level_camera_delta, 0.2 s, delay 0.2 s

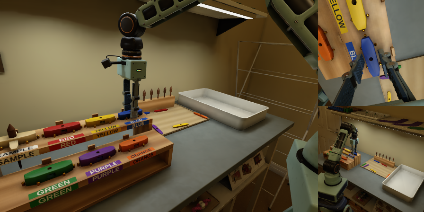R -86 249 592, 0 100 -1, -62 0 78, 36. Base. Camera 409, 3 36 93, 100 -7 0

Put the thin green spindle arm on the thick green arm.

R518470519500521500500
